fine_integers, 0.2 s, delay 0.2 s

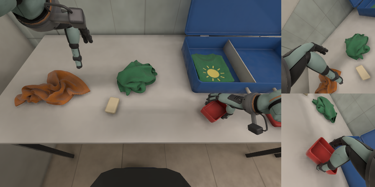R 397 -296 57, 0 0 -100, 84 54 0, 60, tips 13 5 105, 18 77 106, 3 77 105. L 452 145 291, 0 0 -100, -100 0 0, 81, tips 13 10 103, 18 -89 104, 3 -90 105. Base. Head 0 44. Camera 184 -1 496, 55 0 -83, 0 -100 0
39666,-29574,5721,-15014,-27592,-27,5996,1266,463,10495,1787,7726,10584,327,7711,10541,45201,14461,29053,22220,-22205,-61,8060,1276,1035,10331,1780,-8905,10425,343,-8955,10524,0,0,0,-16,7687

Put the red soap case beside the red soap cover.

39012,-37163,5594,-18505,-25380,47,4542,1260,1289,10500,1783,7325,10617,333,7194,10529,45217,14490,29045,22215,-22200,-57,8060,1276,1035,10331,1780,-8905,10425,342,-8955,10524,-5,9,1,-20,7682
